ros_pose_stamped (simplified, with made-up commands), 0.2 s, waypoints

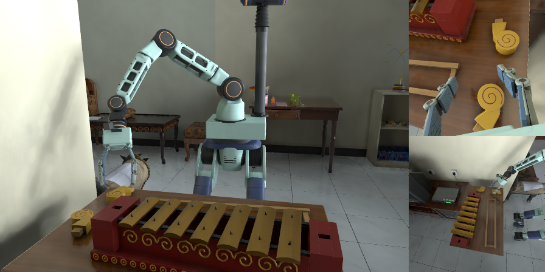R 557 -323 815, 56 20 -81, 34 -94 0, 86. Base. Camera 1476 144 1202, -96 -18 -23, -18 98 -1
pose: {position: {x: 0.5565, y: -0.3230, z: 0.8148}, orientation: {x: -0.936, y: -0.164, z: -0.307, w: 0.054}}
gripper: {position: 0.0864}
base: {forward: 0.0000, left: 0.0000, turn_left: 0.000}

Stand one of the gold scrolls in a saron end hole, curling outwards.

pose: {position: {x: 0.5571, y: -0.3233, z: 0.8144}, orientation: {x: -0.936, y: -0.164, z: -0.307, w: 0.054}}
base: {forward: 0.0207, left: -0.0105, turn_left: 0.000}
